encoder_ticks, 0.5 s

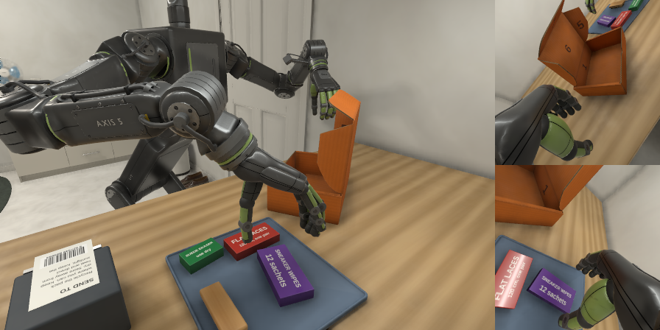R joints 35 71 -30 93 89 -61 -35, 494 -410 103, 9 -8 -99, 74 67 1, 81, tips 15 -1 124, 21 95 125, 4 95 125, -12 96 122, -27 96 106. L joints 48 49 -34 120 75 -83 1, 429 164 167, 0 0 -100, -60 80 0, 53, tips 15 -13 125, 21 -81 126, 4 -81 125, -12 -82 121, -27 -84 109. Torso joints 373. Base. Camera 610 -737 349, -42 83 -38, 90 44 -3
2445,2855,1707,3101,3063,1348,1646,81,15,-1,124,21,95,125,4,95,125,-12,96,122,-27,96,106,2592,2609,1661,3419,2901,1099,2060,53,15,-13,125,21,-81,126,4,-81,125,-12,-82,121,-27,-84,109,373,0,0,2048

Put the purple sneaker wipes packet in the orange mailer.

2407,2844,1678,3097,3047,1409,1631,83,15,-1,124,21,96,125,4,96,125,-12,97,122,-27,97,106,2592,2609,1661,3419,2901,1099,2060,53,14,-13,125,21,-81,126,4,-81,125,-12,-82,121,-27,-84,110,373,0,0,2048
